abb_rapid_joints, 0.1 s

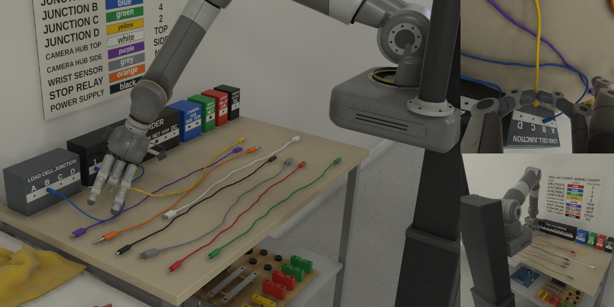R joints -16 64 13 88 -9 7 -104, 674 336 43, 30 31 -91, -63 77 5, 0, tips 0 -15 158, 30 108 170, 0 9 161, -30 108 169. Torso joints 945. Base. Camera -388 1323 761, 52 -76 -40, -82 -58 3
MoveAbsJ [-15.7,64.4,13.1,87.8,-8.7,6.6,-104.3], vmax, fine, tool0;
g_MoveTo 0.0;
Set_thumb [0.0,-14.7,158.3];
Set_index [30.3,108.0,169.6];
Set_middle [0.0,8.5,160.9];
Set_ring [-30.3,108.4,169.3];
Set_torso [945.1];
Set_base [0.0,0.0,0.0];

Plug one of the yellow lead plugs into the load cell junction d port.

MoveAbsJ [-21.4,60.8,7.9,90.1,-2.8,6.2,-95.8], vmax, fine, tool0;
Set_thumb [0.0,-10.3,155.8];
Set_index [30.3,102.2,173.0];
Set_middle [0.0,0.5,155.9];
Set_ring [-30.3,102.0,172.8];
Set_base [-0.1,0.0,0.0];
